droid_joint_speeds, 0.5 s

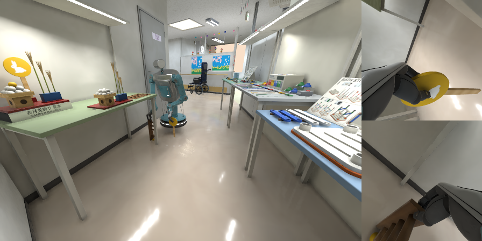R joints 43 -8 -54 57 -18 -101 134, 476 -82 334, -1 -2 -100, 15 -99 2, 6, tips 16 34 124, 22 54 125, 5 55 125. L joints 0 7 -17 105 -50 -66 41, 396 296 367, -14 49 -86, -96 -28 0, 3, tips 17 -34 125, 25 -51 125, 4 -53 125. Torso joints 19. Base. Camera 1714 1337 1036, -77 -53 -37, -56 83 -1

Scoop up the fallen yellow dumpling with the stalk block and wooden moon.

[0.11, -0.12, -0.17, -0.21, 0.16, 0.01, 0.15, 1.00, 0.000, 0.000, 0.000, 0.000, 0.000, 0.000, 0.000, 0.000, 0.000, 0.00, 0.00, 0.00, 0.00, 0.00, 0.00, 0.00, 1.00, 0.000, 0.000, 0.000, 0.000, 0.000, 0.000, 0.000, 0.000, 0.000, 0.000, 0.000, 0.000, 0.000]
